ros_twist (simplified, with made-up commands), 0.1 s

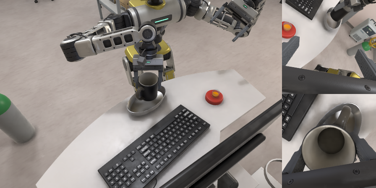R 425 -225 1078, 28 -15 -95, -45 -89 0, 79. L 383 142 1200, 16 -85 -51, -84 -38 38, 110. Camera 911 -448 1643, -61 24 -76, 41 91 -4

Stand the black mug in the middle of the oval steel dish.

right_twist: {linear: {x: 0.000, y: 0.000, z: 0.000}, angular: {x: 0.00, y: 0.00, z: 0.00}}
right_gripper: {position: 0.067}
left_twist: {linear: {x: 0.000, y: 0.000, z: 0.000}, angular: {x: 0.00, y: 0.00, z: 0.00}}
left_gripper: {position: 0.110}
